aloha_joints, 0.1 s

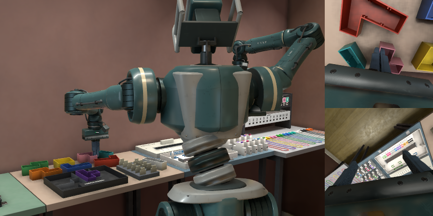R joints -19 132 30 112 -52 80 -143, 385 -288 317, 0 0 -100, 0 100 0, 110. L joints 79 39 -93 59 87 -77 36, 579 321 42, 0 0 -100, -26 97 0, 1. Torso joints 313. Base. Camera -1175 444 516, 96 -24 -15, -24 -97 0
[1.375, 0.676, -1.621, 1.034, 1.525, -1.346, 0.630, 0.01, -0.336, 2.303, 0.522, 1.956, -0.903, 1.392, -2.501, 1.00, 0.313, 0.000, 0.000, 0.000]

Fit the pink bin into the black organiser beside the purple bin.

[1.413, 0.736, -1.608, 1.142, 1.522, -1.393, 0.681, 0.00, -0.334, 2.303, 0.522, 1.957, -0.903, 1.393, -2.500, 1.00, 0.313, 0.000, 0.000, 0.000]
